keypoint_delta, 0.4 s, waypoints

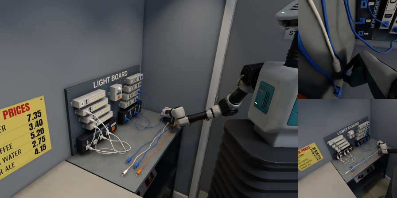R 187 689 1341, 27 64 72, -92 -4 38, 3, tips 14 33 124, 16 59 126, 7 43 72, -9 41 64, -21 39 58. Base. Camera 701, 2 38 93, 100 -6 0

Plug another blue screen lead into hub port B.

R501502501497501500506501497t503518494i504480492m500500496r499500497l501501497 B500500500
